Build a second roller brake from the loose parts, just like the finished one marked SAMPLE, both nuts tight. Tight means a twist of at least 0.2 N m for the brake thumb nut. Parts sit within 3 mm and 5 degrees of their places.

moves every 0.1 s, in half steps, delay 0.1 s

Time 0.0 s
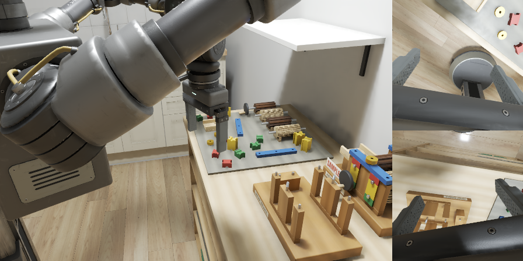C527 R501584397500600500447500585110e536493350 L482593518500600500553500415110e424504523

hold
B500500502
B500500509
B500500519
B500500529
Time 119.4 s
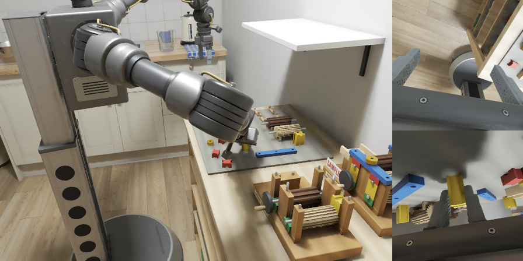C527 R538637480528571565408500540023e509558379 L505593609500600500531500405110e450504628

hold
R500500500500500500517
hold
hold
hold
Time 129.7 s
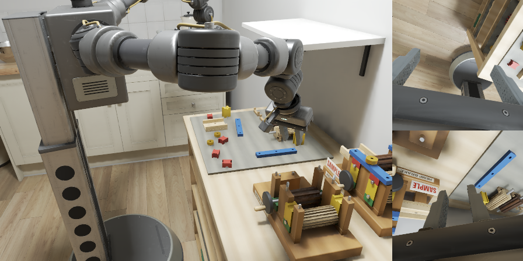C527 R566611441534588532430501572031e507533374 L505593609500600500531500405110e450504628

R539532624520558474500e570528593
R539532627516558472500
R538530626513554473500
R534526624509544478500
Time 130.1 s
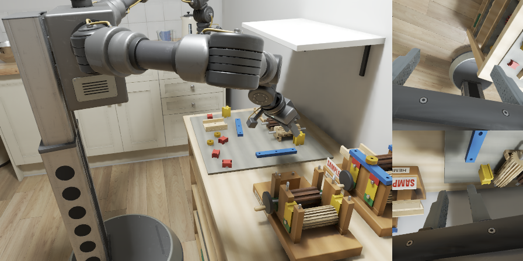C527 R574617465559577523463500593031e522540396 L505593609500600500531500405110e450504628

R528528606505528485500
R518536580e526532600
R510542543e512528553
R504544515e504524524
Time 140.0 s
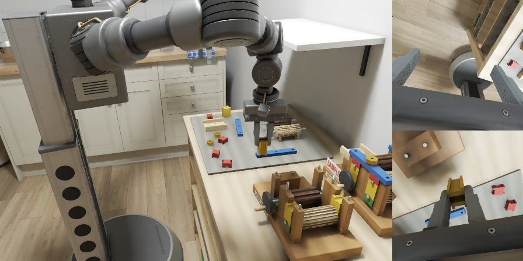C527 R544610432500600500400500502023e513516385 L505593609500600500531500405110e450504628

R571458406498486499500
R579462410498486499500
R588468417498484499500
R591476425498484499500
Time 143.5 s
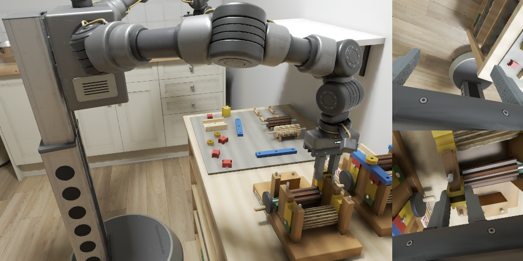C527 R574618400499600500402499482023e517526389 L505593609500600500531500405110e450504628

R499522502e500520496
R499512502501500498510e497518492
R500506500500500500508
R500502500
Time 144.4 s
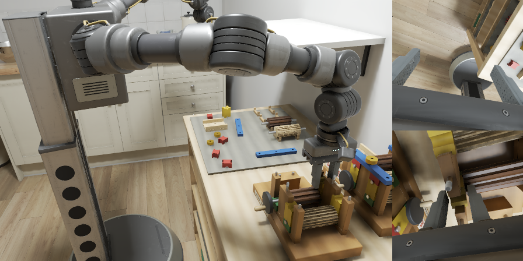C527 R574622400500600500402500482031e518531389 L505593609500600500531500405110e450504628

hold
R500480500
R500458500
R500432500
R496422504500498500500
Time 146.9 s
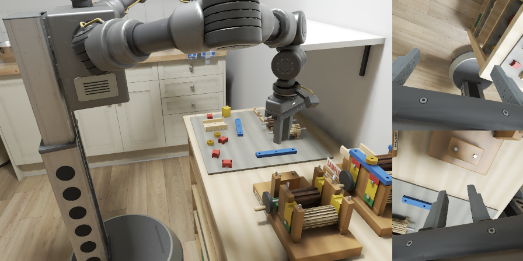C527 R554605429500600500426500433031e515519387 L503593611500600500533500406110e448504629

R483502512500494500500
R464506527500488500500
R438510547500478500500
R420514567500470500500
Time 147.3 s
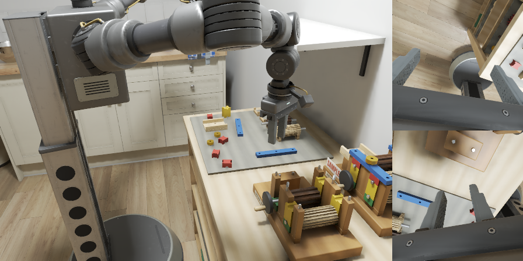C527 R550606432500600500430500429037e515519386 L503593610500600500533500406110e448504629

R415516585500466500500
R419520600500464500500e533492563
R429520612501462503500
R440518620501462503500
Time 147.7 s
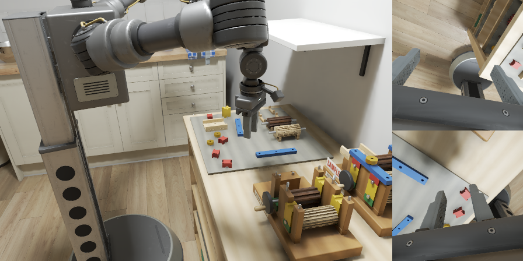C527 R534610449501600500448500415037e518519393 L503593610500600500533500406110e448504629

R450518627501462503500
R461520628500462500500
R471520629500464500500e530506633
R477518631502464501500e519506637
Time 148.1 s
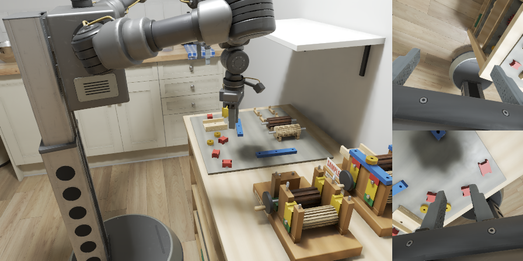C527 R525613474500600499472499404037e527519416 L503593610500600500533500406110e448504629

R484518635502464501500
R491518634503462499500
R497518632501462498500
R501518632501462498500
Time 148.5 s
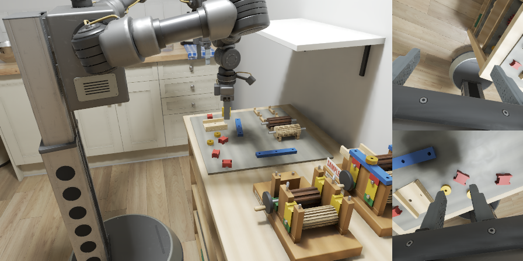C527 R522618503500600500500500400037e529522449 L503593611500600500533500406110e448504629

R505518634500464500500e472514631
R510518632500464500500e463514629
R514518632501462498500e454512624
R516518629503464499500
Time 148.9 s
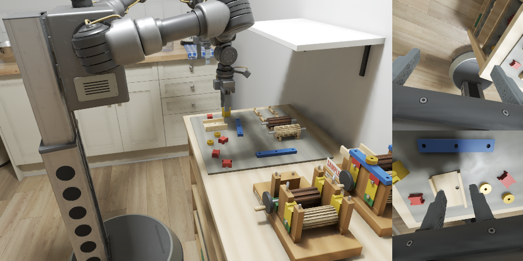C527 R523621530499600499525499403037e522525475 L503593611500600500533500406110e448504629

R518516625503466499500
R518518612501468498500
R513522580501476498500
R510526547501486498500
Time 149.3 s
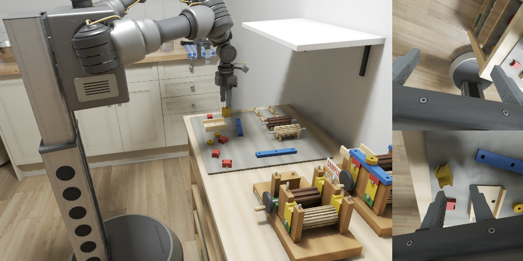C527 R525625550499600499544500410037e512530493 L503593611500600500533500406110e448504629

R506520519
hold
hold
hold
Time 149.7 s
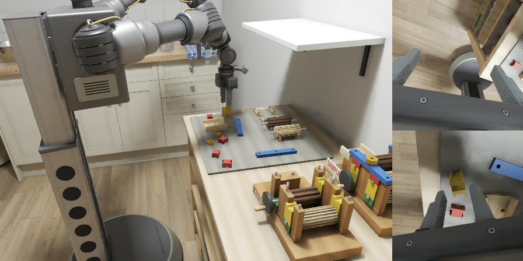C527 R526628554500600500547500412037e506534500 L503593610500600500533500406110e448504629

hold
R503510499500504500500
R501522498500506500500
R501530498
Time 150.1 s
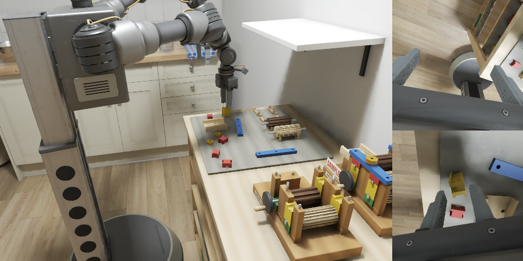C527 R526630554500600500545500411037e506536500 L503593611500600500533500406110e448504629

R500530500e496530503
R500528500e496530503
R498526499
R500514500
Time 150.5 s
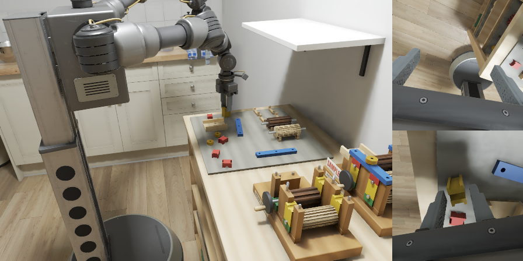C527 R527635554500600500545500411037e506541501 L503593611500600500533500406110e448504629

hold
R500500500
R500500500501500498463
hold
hold
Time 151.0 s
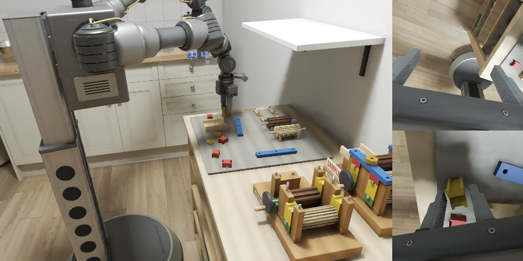C527 R526636554500600500545500411037e505542501 L503593611500600500533500406110e448504629

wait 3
R500502500
hold
hold
R499480497
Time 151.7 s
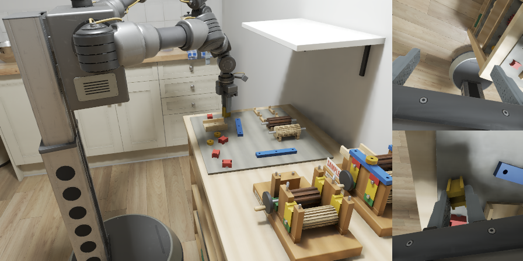C527 R527636554501600500545500411023e505542501 L503593610500600500533500406110e448504629

R499460493
R501446462500492500500
R500450424499484502500
R501456391499476502500
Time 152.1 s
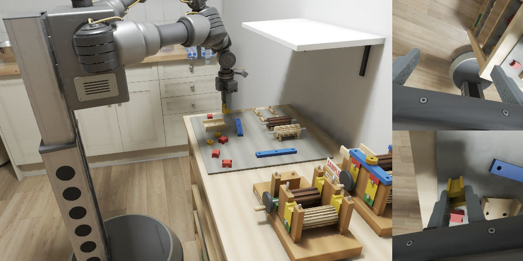C527 R526629550501600500548500412023e512533493 L503593611500600500533500406110e448504629

R499466372501472503500
R500472366499468502500
R502474362499468502500
R502474362499468502500e534454374
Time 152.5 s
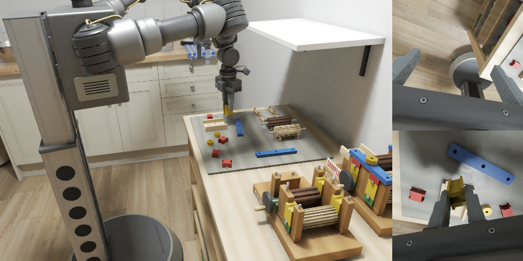C527 R527623529501600501561500421023e522526474 L503593610500600500533500406110e448504629

R503474363499470502500e525458374
R508474363499470502500e515462376
R508474363499470502500
R511476362498470499500
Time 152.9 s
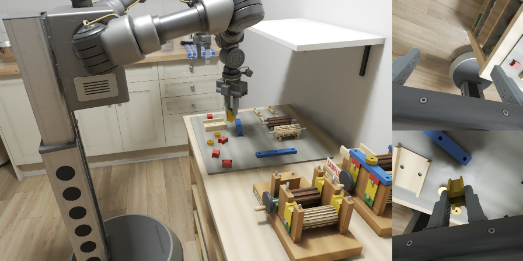C527 R528618503500600501577500436023e528518449 L503593611500600500533500406110e448504629

R512474365498468499500
R514474364499468502500
R515474367499470502500
R515474367500470500500
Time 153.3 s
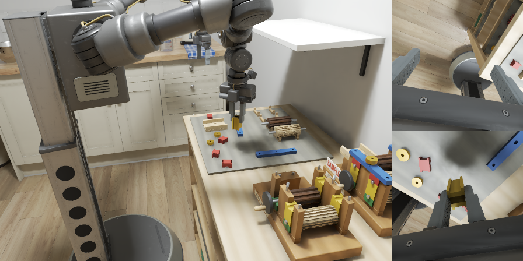C527 R530613476500600501589500454023e526513423 L503593611500600500533500406110e448504629

R517474368500470500500e457504367
R521474368498470499500
R523474369497470501500
R523474369497470501500
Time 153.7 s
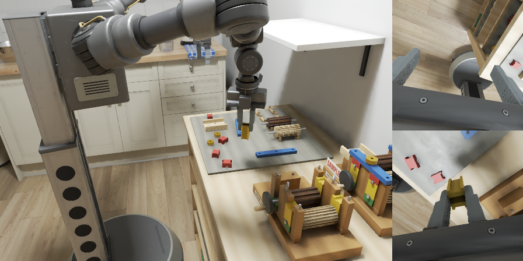C527 R534608450500600501596500473023e518513396 L503593610500600500533500406110e448504629

R525474369500470500500
R527474370500470500500e434506413
R529474369498470499500
R531474370498468499500
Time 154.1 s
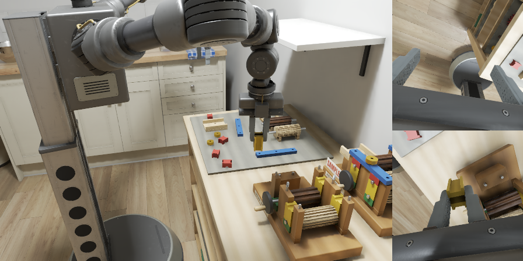C527 R538603424500600501600500493023e505515376 L503593610500600500533500406110e448504629

R531478375498470499500
R528492395498476499500
R522512419498482499500
R513530455
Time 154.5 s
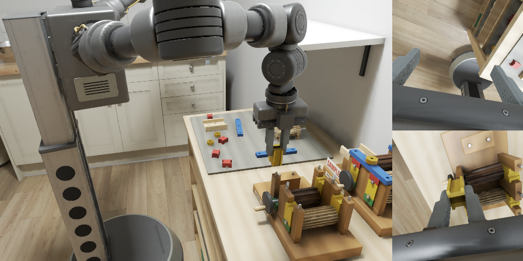C527 R544599398500600502599500514023e495519364 L503593610500600500533500406110e448504629

R506538483498496499500
R503532499
R502518501
R500506500500500500500
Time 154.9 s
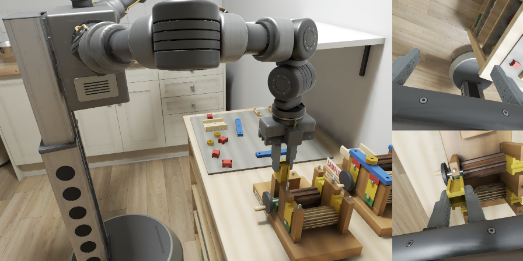C527 R546606394500600501598500517023e495522364 L503593610500600500533500406110e448504629

hold
hold
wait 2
R499502502
R499504502
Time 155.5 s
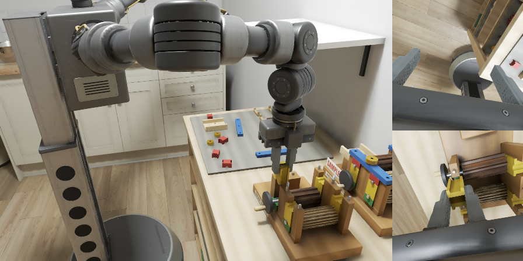C527 R546606394500600501598500517023e496522364 L503593610500600500533500406110e448504629

R499506502
R500508500
R500508500
R500508500
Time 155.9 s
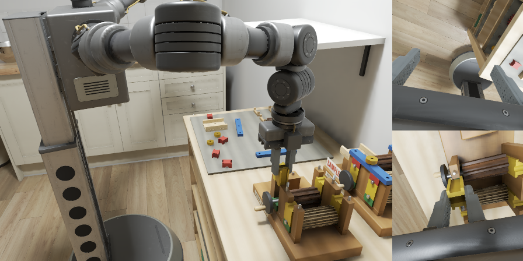C527 R546607394500600501598500517023e496522364 L503593610500600500533500406110e448504629

R500508500
R500508500
Re501492503
hold
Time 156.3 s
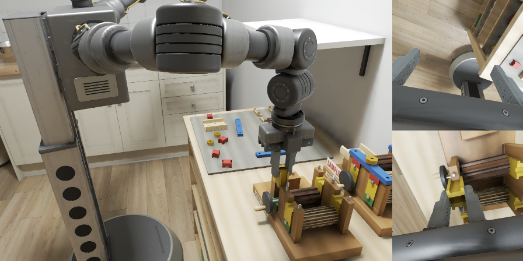C527 R546609394500600501598500517023e496523364 L503593610500600500533500406110e448504629

R500498500498498499500
hold
hold
R500514500
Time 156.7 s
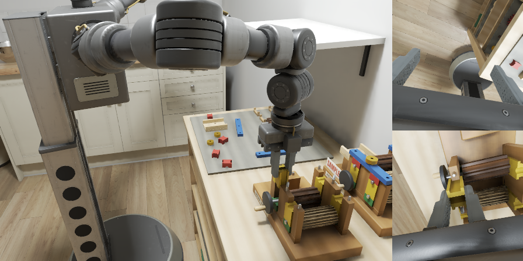C527 R546609394500600500598500518023e496521365 L503593610500600500533500406110e448504629

R500528500
R500542500
R500546500e505530498
R500544500e505534498
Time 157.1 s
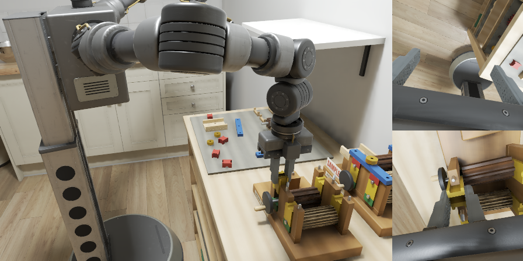C527 R546616395500600500598500518023e498525365 L503593610500600500533500406110e448504629

R499538497e502532496
R500528500e503522499
R498518499500500500510
R500510500500500500508
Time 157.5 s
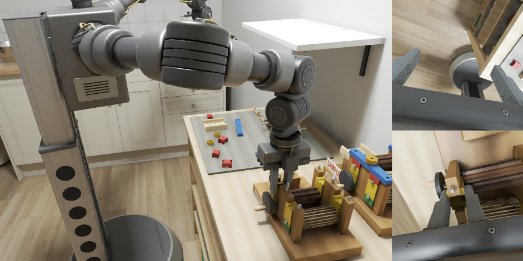C527 R546622395500600500598500518023e498529365 L503593611500600500533500406110e448504629

hold
R500500500
hold
hold
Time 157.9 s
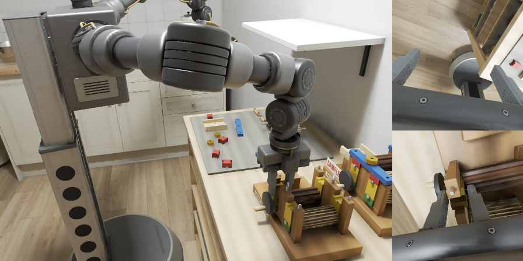C527 R546623394500600500598500518031e498530365 L503593610500600500533500406110e448504629

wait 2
R500480500
R500460500
R500444500
R499440502500500500527
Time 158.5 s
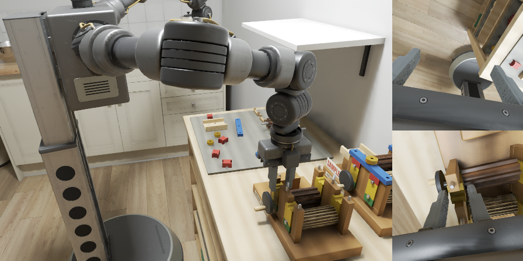C527 R546618394500600500598500518031e497529364 L503593610500600500533500406110e448504629

R502438505502504501500
R504444513504508502500
R516466539510522503500
R525490566514534503500
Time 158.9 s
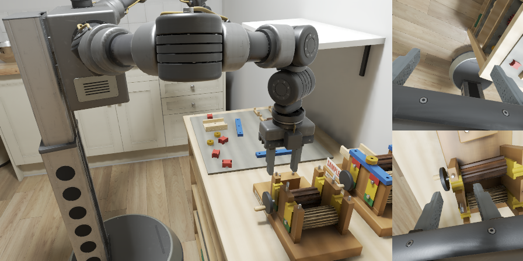C527 R547606398500600504599500512058e497525365 L503593610500600500533500406110e448504629

R531508580518542504500
R534512584520544505500e532500529
R532516583521544506500e531500531
R530518587522542509500e531506531
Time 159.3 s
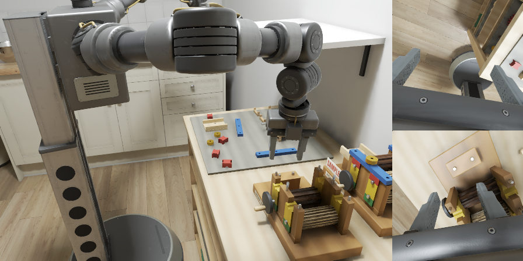C527 R553607412499599514599503486058e502524369 L503593610500600500533500406110e448504629

R533524595525544513500
R539528609528548516500
R541534614529550519500
R542534617528550521500
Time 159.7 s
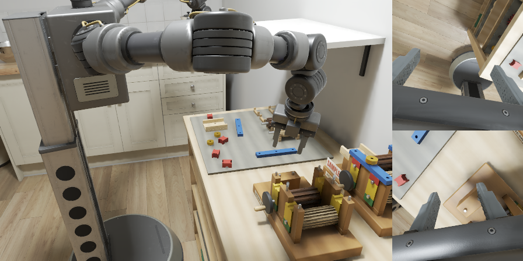C527 R559612431497595531589517458058e510527377 L503593610500600500533500406110e448504629

R541534619529548523500
R541532619528548525500
R539532614526544529500
R537530606524542528500
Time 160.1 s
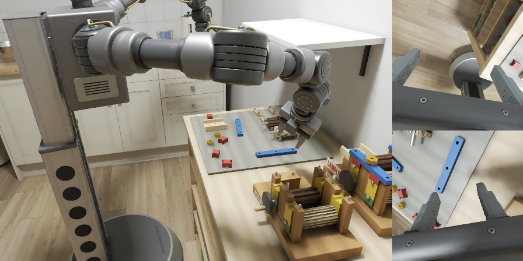C527 R568619454494587549567540437058e518536389 L503593610500600500533500406110e448504629

R533526595519536525500
R530520587515532523500
R529514581511528523500
R528514579508528524500
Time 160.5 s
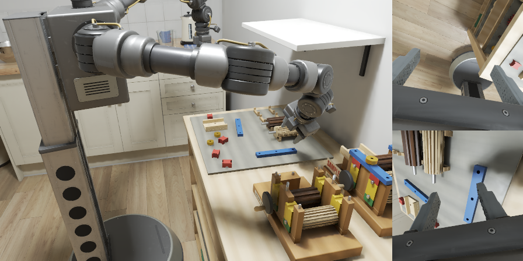C527 R574624473492579561542558430058e524546401 L503593610500600500533500406110e448504629

R527514580505526525500
R527512580504524524500
R523514565504520520500
R517512547502516514500
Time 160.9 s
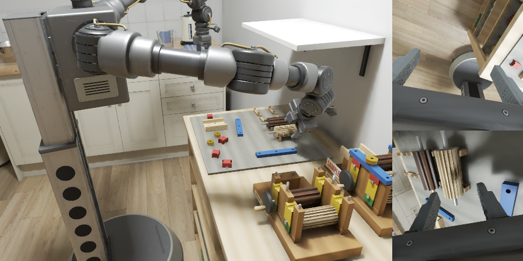C527 R580627490490575566517566427058e529552422 L503593611500600500533500406110e448504629

R508510524
hold
hold
R501500498500500500500
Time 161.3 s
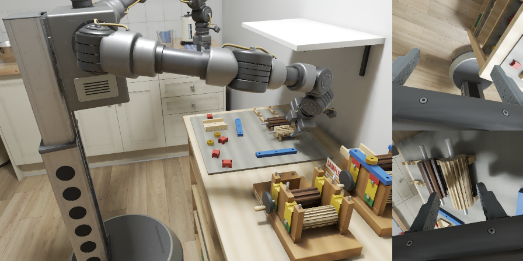C527 R581628493490574566512567427058e529554426 L503593610500600500533500406110e448504629

R500500500
hold
R498504504
R497514510
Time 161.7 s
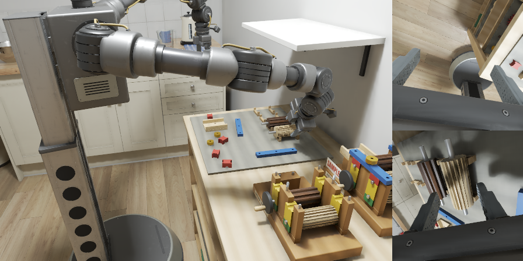C527 R581628493490574566512567427058e529554427 L503593611500600500533500406110e448504629

R496524516
R496528522
R497526523
R496524522
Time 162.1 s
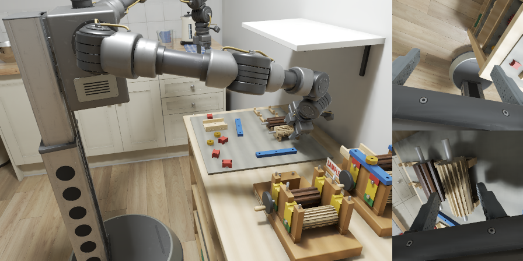C527 R580633497489574566512567427058e529556430 L503593610500600500533500406110e448504629

R496518516
hold
R499502502
hold
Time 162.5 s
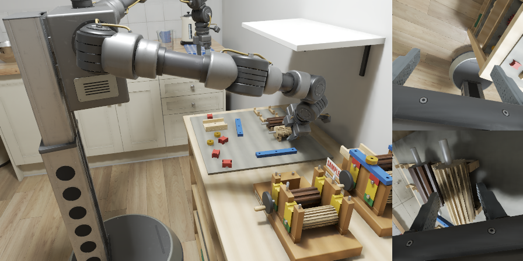C527 R580636499490574566512567427058e529559433 L503593610500600500533500406110e448504629

R500500500500500500460
R500500500500500500460
R500500500500500500460
R500500500500500500460
R500500500500500500490
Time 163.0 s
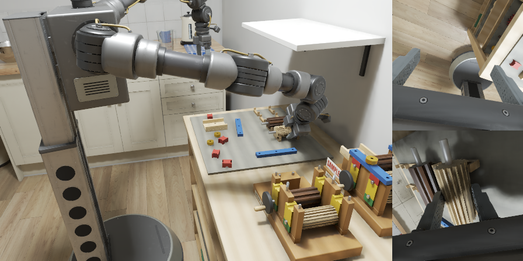C527 R580636499490574566512567427043e529559433 L503593610500600500533500406110e448504629

R500500500500500500490
R500500500500500500490
R500502500
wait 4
R499484497
R498468490500502500500
R496458467500504500500
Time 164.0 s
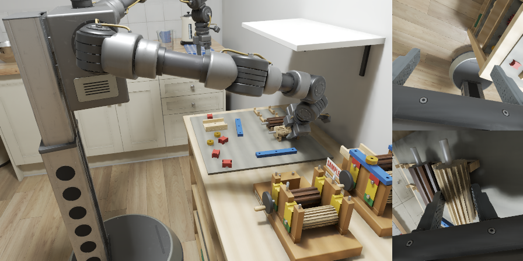C527 R580635499489574566512567427043e529559433 L503593610500600500533500406110e448504629

R494464441502504501500
R491470424502506501500
R492474422501506503500
R490474421
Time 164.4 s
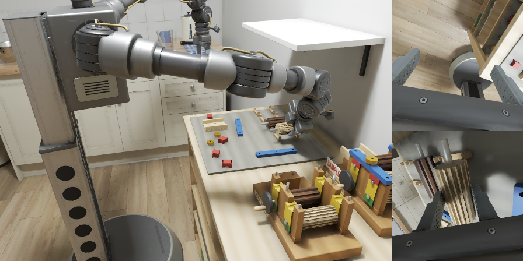C527 R579628490492574567509567426043e528555419 L503593610500600500533500406110e448504629

R489474423498504504500
R489474423495506502500
R490472421492506503500
R489472419489504504500
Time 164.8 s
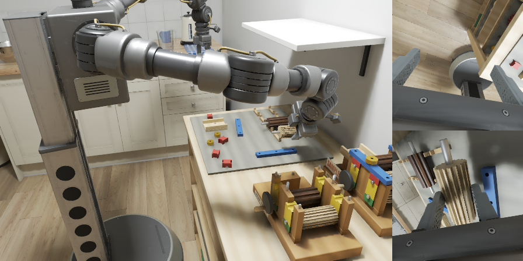C527 R577623472493576565505565424043e524550402 L503593611500600500533500406110e448504629

R489472414487502504500
R486468403482502504500
R486462394478502504500
R484460385473502504500
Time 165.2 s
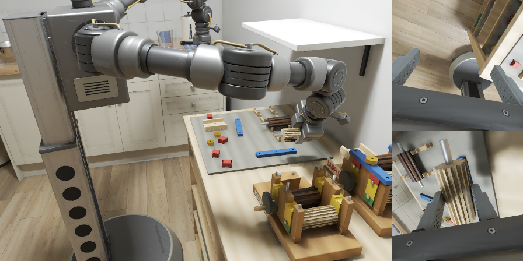C527 R575618457493580559502559419043e522544395 L503593610500600500533500406110e448504629

R485458383470504505500e486440475
R484458380469504504500e484432479
R484456380469504504500e484430483
R484458380469502504500e486436488
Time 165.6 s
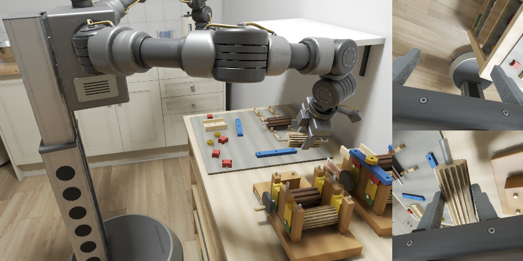C527 R572610434492590543498543410043e518533389 L503593610500600500533500406110e448504629

R486456381470504503500e485440490
R486458386470502501500
R486464390473502500500
R487474402474498498500
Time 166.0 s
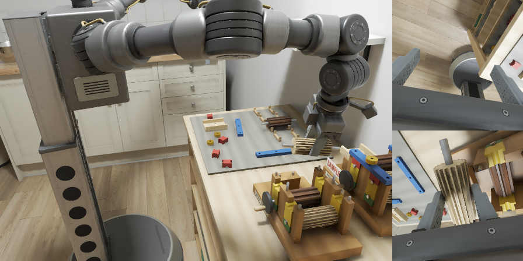C527 R568601409491597523496523403043e514520385 L503593610500600500533500406110e448504629

R489486410478494496500
R487504418479488492500
R487522422483482489500
R485540428486476488500
